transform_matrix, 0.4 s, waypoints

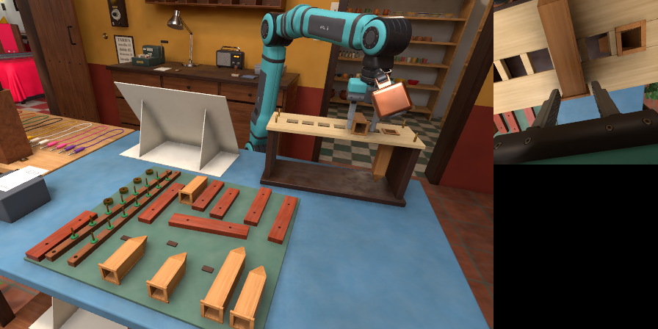R 628 252 1010, -9 2 -100, 20 98 0, 51. Base. Camera 1351 -55 1248, -88 -1 -47, -3 100 4
matrix: -0.975 0.204 -0.092 0.628 0.203 0.979 0.020 0.252 0.094 0.001 -0.996 1.010; gripper: 0.051
base: 0.000 0.000 0.000

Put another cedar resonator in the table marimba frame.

matrix: -0.972 0.203 -0.119 0.636 0.202 0.979 0.020 0.250 0.121 -0.004 -0.993 1.010
